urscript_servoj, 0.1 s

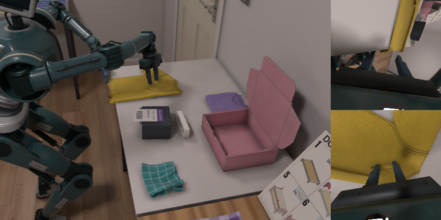R joints 96 -9 -108 50 -84 84 -69, 555 42 25, 11 -15 -98, 80 60 -1, 36. L joints 61 80 -91 130 122 -23 18, 338 138 5, 21 -84 -50, 0 -51 86, 57. Torso joints 256. Base. Camera 294 -1206 830, 20 76 -61, 97 -23 3
servoj([1.6738, -0.1531, -1.8764, 0.8726, -1.4584, 1.4657, -1.2014]) # right
rq_move(171) # right
servoj([1.0565, 1.3887, -1.5806, 2.2643, 2.1371, -0.4007, 0.3084]) # left
rq_move(123) # left
set_torso([0.256])
set_base([0.000, 0.000, 0.0000])

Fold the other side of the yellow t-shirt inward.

servoj([1.6974, -0.1569, -1.8869, 0.9059, -1.4519, 1.4580, -1.2300]) # right
servoj([1.0643, 1.3929, -1.5788, 2.2699, 2.1339, -0.4058, 0.3197]) # left
set_torso([0.253])
